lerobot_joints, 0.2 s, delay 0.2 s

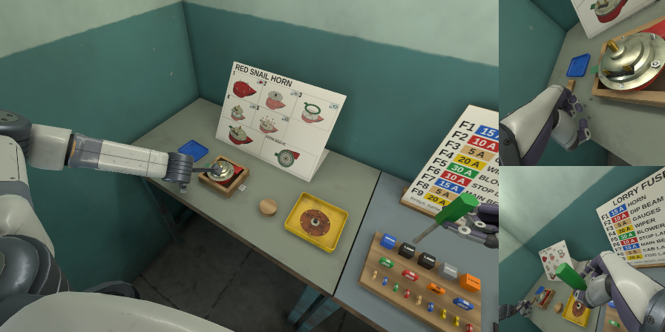R joints 57 87 -81 121 11 11 141, 474 -220 261, 8 95 -31, 100 -8 0, 11, tips 14 28 124, 15 64 125, 7 45 63, -10 43 56, -22 42 51. L joints 75 68 -114 108 29 -69 98, 471 431 17, -12 17 -98, -82 -58 0, 6, tips 17 -32 107, 18 -62 108, 7 -43 74, -10 -41 66, -21 -39 60. Torso joints 776. Base. Head 24 48. Camera 122 32 646, 61 27 -74, 41 -91 0
{"right_j1.pos": 56.9, "right_j2.pos": 87.2, "right_j3.pos": -80.9, "right_j4.pos": 121.3, "right_j5.pos": 10.7, "right_j6.pos": 11.2, "right_j7.pos": 140.9, "right_grip.pos": 12, "right_thumb_x.pos": 13.9, "right_thumb_y.pos": 28.5, "right_thumb_z.pos": 124.1, "right_index_x.pos": 15.0, "right_index_y.pos": 64.3, "right_index_z.pos": 125.2, "right_middle_x.pos": 6.9, "right_middle_y.pos": 45.0, "right_middle_z.pos": 63.1, "right_ring_x.pos": -10.0, "right_ring_y.pos": 43.1, "right_ring_z.pos": 55.9, "right_little_x.pos": -22.0, "right_little_y.pos": 42.0, "right_little_z.pos": 50.5, "left_j1.pos": 75.4, "left_j2.pos": 67.6, "left_j3.pos": -114.2, "left_j4.pos": 108.2, "left_j5.pos": 29.0, "left_j6.pos": -69.3, "left_j7.pos": 98.4, "left_grip.pos": 6, "left_thumb_x.pos": 17.3, "left_thumb_y.pos": -31.9, "left_thumb_z.pos": 106.9, "left_index_x.pos": 18.2, "left_index_y.pos": -61.9, "left_index_z.pos": 108.2, "left_middle_x.pos": 6.6, "left_middle_y.pos": -43.3, "left_middle_z.pos": 74.4, "left_ring_x.pos": -9.8, "left_ring_y.pos": -40.5, "left_ring_z.pos": 65.8, "left_little_x.pos": -21.0, "left_little_y.pos": -38.7, "left_little_z.pos": 59.6, "t1.pos": 776.2, "forward.pos": 0.0, "left.pos": 0.0, "turn_left.pos": 0.0, "pan.pos": 24.0, "tilt.pos": 48.0}

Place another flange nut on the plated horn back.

{"right_j1.pos": 56.9, "right_j2.pos": 87.3, "right_j3.pos": -80.9, "right_j4.pos": 121.4, "right_j5.pos": 10.6, "right_j6.pos": 11.2, "right_j7.pos": 141.1, "right_grip.pos": 0, "right_thumb_x.pos": 15.9, "right_thumb_y.pos": 40.5, "right_thumb_z.pos": 121.1, "right_index_x.pos": 16.9, "right_index_y.pos": 52.2, "right_index_z.pos": 121.8, "right_middle_x.pos": 6.9, "right_middle_y.pos": 45.1, "right_middle_z.pos": 63.2, "right_ring_x.pos": -10.1, "right_ring_y.pos": 43.3, "right_ring_z.pos": 55.8, "right_little_x.pos": -21.6, "right_little_y.pos": 42.1, "right_little_z.pos": 50.4, "left_j1.pos": 74.8, "left_j2.pos": 65.9, "left_j3.pos": -116.6, "left_j4.pos": 106.0, "left_j5.pos": 27.2, "left_j6.pos": -66.6, "left_j7.pos": 100.0, "left_grip.pos": 6, "left_thumb_x.pos": 17.3, "left_thumb_y.pos": -32.0, "left_thumb_z.pos": 106.9, "left_index_x.pos": 18.2, "left_index_y.pos": -61.9, "left_index_z.pos": 108.1, "left_middle_x.pos": 6.5, "left_middle_y.pos": -43.4, "left_middle_z.pos": 73.8, "left_ring_x.pos": -9.9, "left_ring_y.pos": -39.8, "left_ring_z.pos": 65.1, "left_little_x.pos": -20.7, "left_little_y.pos": -38.6, "left_little_z.pos": 59.7, "t1.pos": 775.8, "forward.pos": 0.0, "left.pos": 0.0, "turn_left.pos": 0.0, "pan.pos": 23.9, "tilt.pos": 48.0}
